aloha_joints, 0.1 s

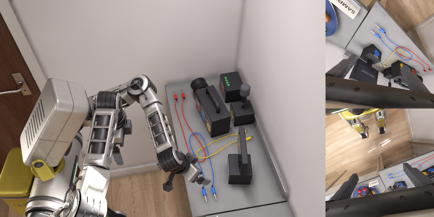R joints 139 5 -87 87 -41 98 -94, 274 53 1268, 0 0 -100, 0 100 0, 110. L joints 110 13 -102 90 -97 95 -66, 507 66 1082, 38 32 -87, -64 77 0, 110. Torso joints 440. Base. Camera 494 -564 2186, -8 64 -77, 100 3 -8
[1.925, 0.223, -1.784, 1.565, -1.700, 1.662, -1.156, 1.00, 2.434, 0.091, -1.525, 1.510, -0.711, 1.713, -1.634, 1.00, 0.440, 0.000, 0.000, 0.000]

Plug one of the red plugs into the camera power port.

[1.925, 0.224, -1.784, 1.565, -1.699, 1.662, -1.157, 1.00, 2.434, 0.089, -1.525, 1.509, -0.711, 1.714, -1.635, 1.00, 0.440, 0.000, 0.000, 0.004]
